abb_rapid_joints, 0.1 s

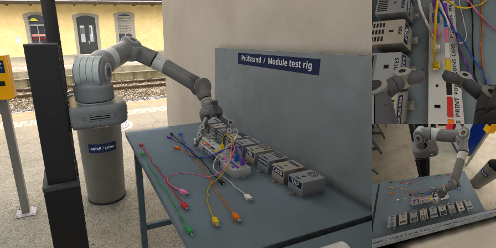R joints -62 77 -60 98 -134 -52 22, 601 9 94, 6 -63 -77, -99 8 -14, 29, tips 0 -27 157, 30 118 162, 0 25 160, -30 116 164. Torso joints 909. Base. Camera -35 -1163 554, 35 89 -28, 93 -38 -3
MoveAbsJ [-62.0,76.9,-60.3,98.4,-133.6,-52.1,21.5], vmax, fine, tool0;
g_MoveTo 28.9;
Set_thumb [0.0,-27.3,157.2];
Set_index [30.3,118.0,162.4];
Set_middle [0.0,24.9,160.0];
Set_ring [-30.3,116.3,164.3];
Set_torso [908.5];
Set_base [0.0,0.0,0.0];

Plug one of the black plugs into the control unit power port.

MoveAbsJ [-64.7,69.0,-60.7,108.8,-129.8,-37.8,13.4], vmax, fine, tool0;
g_MoveTo 28.6;
Set_thumb [0.0,-27.6,157.4];
Set_index [30.3,124.2,157.8];
Set_middle [0.0,24.6,160.2];
Set_ring [-30.3,121.7,159.8];
